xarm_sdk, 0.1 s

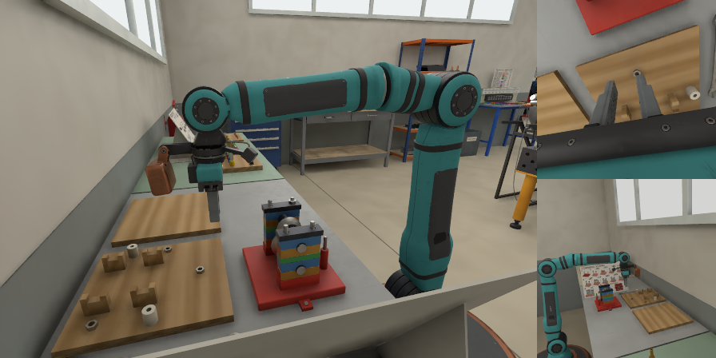R 647 -9 1007, 0 0 -100, 10 100 0, 27. Base. Camera 667 551 1282, -23 -91 -34, -97 25 -1
arm.set_servo_cartesian([647.4, -9.1, 1007.4, -179.8, -0.2, 174.5])
arm.set_gripper_position(206)
base.move(0.0, 0.0, 0.0)

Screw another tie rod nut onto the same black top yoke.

arm.set_servo_cartesian([669.8, -6.2, 980.1, -179.7, 0.2, 195.5])
